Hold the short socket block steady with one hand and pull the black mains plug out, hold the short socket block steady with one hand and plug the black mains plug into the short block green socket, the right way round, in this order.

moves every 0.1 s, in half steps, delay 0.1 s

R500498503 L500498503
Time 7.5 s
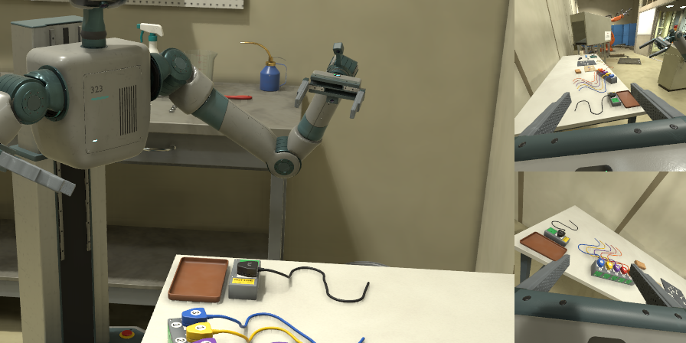C518 R415631612592539489505461408128e305666654 L546623745474518405404489525128e528683835

R504500505 L496502498
R513506510501500502500 L491508489502500499500
R532518521504502505500 L479522471506498498500
R555530530508504507460 L468538451507498497460
R577544541510506510460 L457554430512496496460
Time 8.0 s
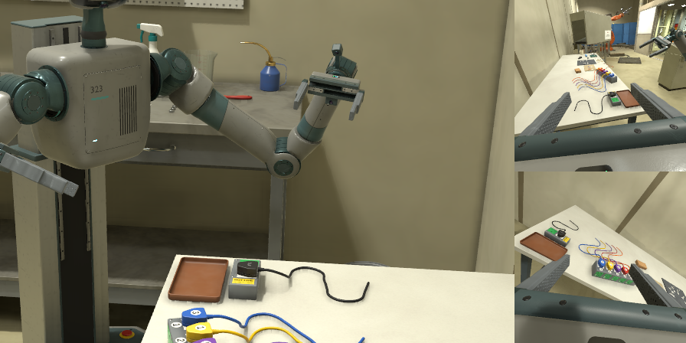C518 R418632613591540489505462408128e305665653 L545625743474519405404490524128e528684834

R594554550513506510462 L447568414513496494482e483528460
R602560557514508512500 L441574404517494492500e481530451
R607562560514508512500e546466452 L437576402517494492500
R596556556513508510500 L441568411515496493500
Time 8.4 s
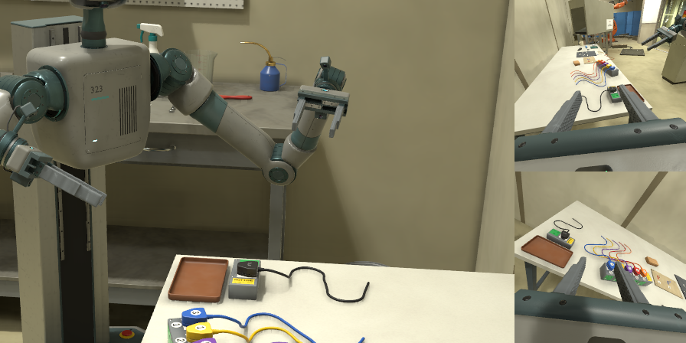C518 R432641620588546488504469405060e307659649 L537635730477527407403491521081e525688829

R579544547512506508500e585530465 L452556428512496496500
R564536538509504508500e619588482 L461546442510496497500
R558530533508502507500e652628501 L467540449509496495500
R562532535508504507500e680642517 L466540448509498495500
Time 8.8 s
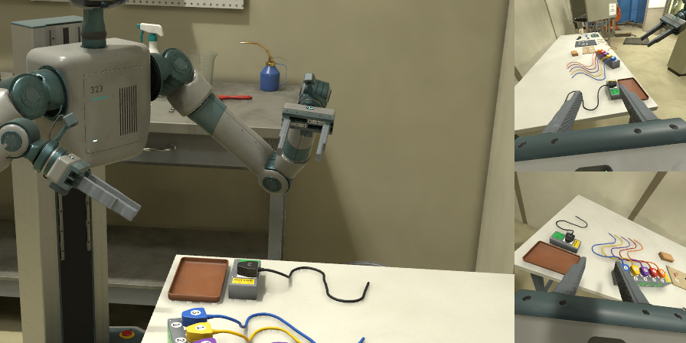C518 R446650628585552488501476403060e319662643 L529645716481535409402492518081e522691821

R568536537509504508500e697634532 L462546440512498496500
R575540542510506510500e702616543 L457550434512496496500
R586546549512506511500e703598555 L453558425513496494500
R596554556513508513500e700582568 L445566416513496494500
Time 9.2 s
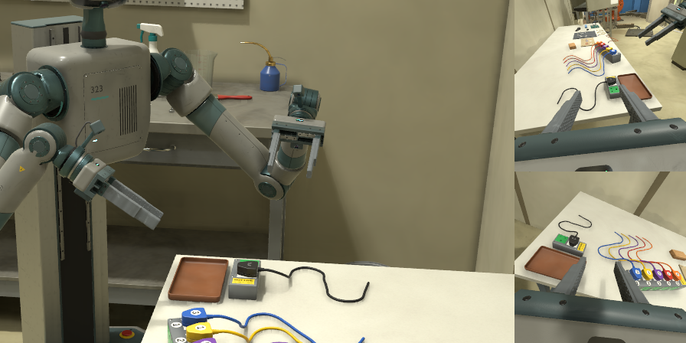C518 R457656634582556490500481402060e349685647 L523653706483542411401494516081e520693814

R604558560513508513500e688566578 L441572407515494493500
R608560562514508514500e672552583 L437576402517494492500
R610560560514508514500e651540586 L436576400518494493500
R608562562516508513500e634530587 L436576400518494493500
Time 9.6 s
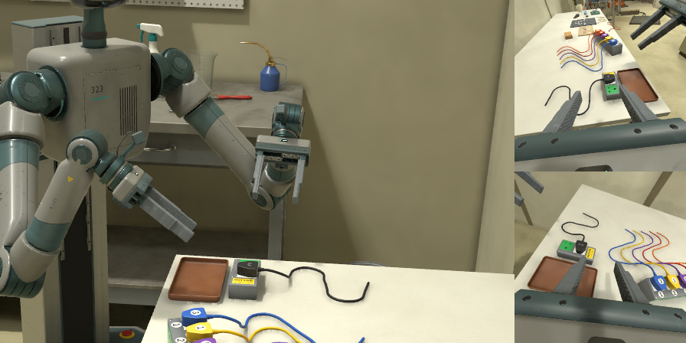C518 R474666642578562491497489401060e380697659 L514665691487550414401496513081e515697802

R604558560513508513500e616522584 L441572407518494493500
R593554556512508511500e597516576 L445566416515496493500
R573540544510506510500e573508559 L456552433511496494500
R552530533e551504544 L467538452509498495500
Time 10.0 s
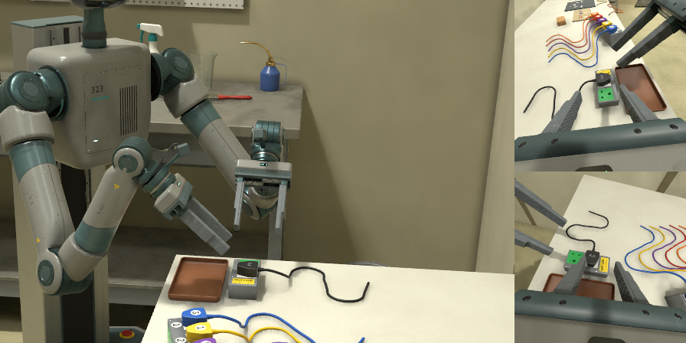C518 R491676652573568493494497400060e400701673 L504677675491558419400498509081e508698788

R531516519 L480520472
R513506510501502502500
hold
hold
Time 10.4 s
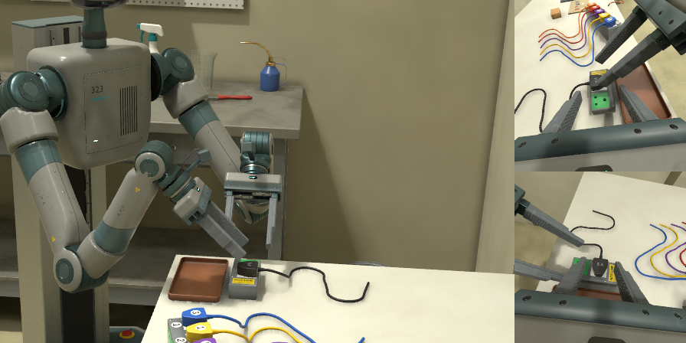C518 R498680656571571494492500400060e407702678 L500682668493562422400500509081e505699783

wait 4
L500496503
hold
hold
hold
R501504502 L498508494
R506514501 L496518485
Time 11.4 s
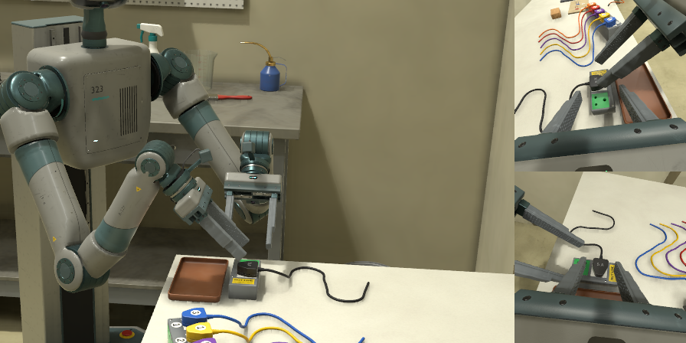C518 R498680656570571494492500400060e407702679 L500682668493562422400500509081e505699783

R514528499 L495536471
R520538497 L494546461
R522540498e501518533 L493550459
R519538498e511518542 L492544465
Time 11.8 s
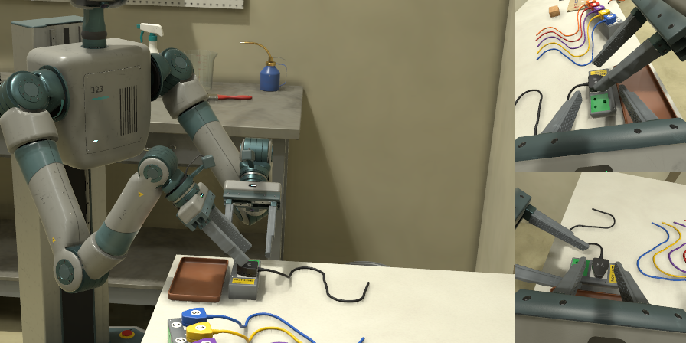C518 R500684656570571494492500400060e406703680 L500687664493562422400500509081e503700782

R513528500e511514540 L496532475
R508518501e507510525 L499520486
hold
L497502497
